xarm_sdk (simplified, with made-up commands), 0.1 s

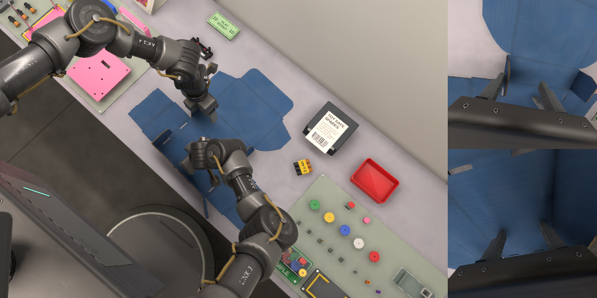R 418 34 17, 4 30 -95, -99 13 0, 70. L 544 90 66, 1 -16 -99, -13 -98 15, 70. Base. Camera 244 -231 1222, 20 17 -97, 62 -79 -1
right.set_servo_cartesian([417.9, 34.4, 17.1, -179.9, 17.6, -97.5])
right.set_gripper_position(542)
left.set_servo_cartesian([543.6, 89.7, 65.9, 171.1, -1.8, -7.4])
left.set_gripper_position(544)
base.move(0.0, 0.0, 0.0)

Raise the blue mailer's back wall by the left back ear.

right.set_servo_cartesian([418.6, 33.5, 4.1, -179.7, 17.2, -97.5])
right.set_gripper_position(541)
left.set_servo_cartesian([562.2, 120.0, 48.9, 179.0, -6.0, -7.4])
